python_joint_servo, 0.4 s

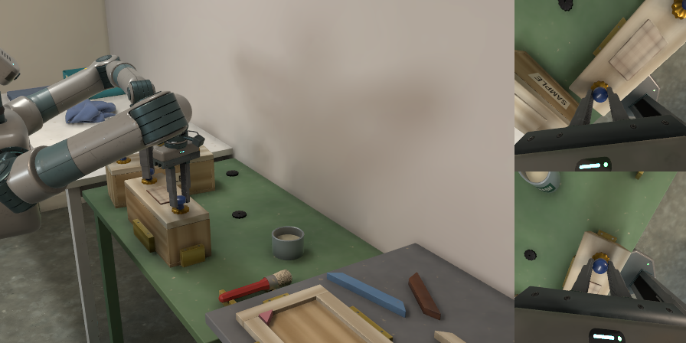R joints 126 39 -118 121 -68 74 142, 495 -188 173, 0 0 -100, -94 -34 0, 33. L joints 105 26 -90 119 105 -89 -122, 477 61 173, 0 0 -100, -56 -83 0, 33. Torso joints 570. Base. Camera 1 -1757 912, 39 84 -37, 90 -43 -2
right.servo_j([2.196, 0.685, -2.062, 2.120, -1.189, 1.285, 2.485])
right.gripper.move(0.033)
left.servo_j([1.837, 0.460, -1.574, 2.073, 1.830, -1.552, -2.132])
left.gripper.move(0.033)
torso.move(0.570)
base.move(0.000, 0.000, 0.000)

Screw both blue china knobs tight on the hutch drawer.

right.servo_j([2.239, 0.669, -2.117, 2.122, -1.170, 1.244, 2.909])
right.gripper.move(0.000)
left.servo_j([1.807, 0.462, -1.539, 2.074, 1.820, -1.584, -2.552])
left.gripper.move(0.000)
